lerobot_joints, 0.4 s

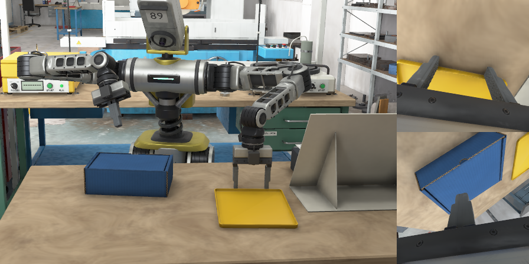R joints 101 48 -85 127 -100 72 -91, 421 -84 1024, 45 34 -83, 2 92 38, 0. L joints 104 58 -117 93 -86 72 -138, 479 337 866, 6 1 -100, -15 99 0, 80. Torso joints 363. Base. Camera 1992 365 1433, -96 -12 -26, -13 99 2
{"right_j1.pos": 101.3, "right_j2.pos": 48.4, "right_j3.pos": -84.8, "right_j4.pos": 127.3, "right_j5.pos": -99.9, "right_j6.pos": 71.5, "right_j7.pos": -90.8, "right_grip.pos": 0, "left_j1.pos": 103.9, "left_j2.pos": 58.0, "left_j3.pos": -117.3, "left_j4.pos": 92.9, "left_j5.pos": -85.9, "left_j6.pos": 71.8, "left_j7.pos": -138.2, "left_grip.pos": 73, "t1.pos": 362.8, "forward.pos": 0.0, "left.pos": 0.0, "turn_left.pos": 0.0}

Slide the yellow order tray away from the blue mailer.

{"right_j1.pos": 101.3, "right_j2.pos": 48.4, "right_j3.pos": -84.8, "right_j4.pos": 127.3, "right_j5.pos": -99.9, "right_j6.pos": 71.5, "right_j7.pos": -90.8, "right_grip.pos": 0, "left_j1.pos": 98.7, "left_j2.pos": 48.6, "left_j3.pos": -113.6, "left_j4.pos": 71.4, "left_j5.pos": -82.6, "left_j6.pos": 69.7, "left_j7.pos": -149.4, "left_grip.pos": 73, "t1.pos": 362.8, "forward.pos": -0.2, "left.pos": 0.0, "turn_left.pos": 0.0}
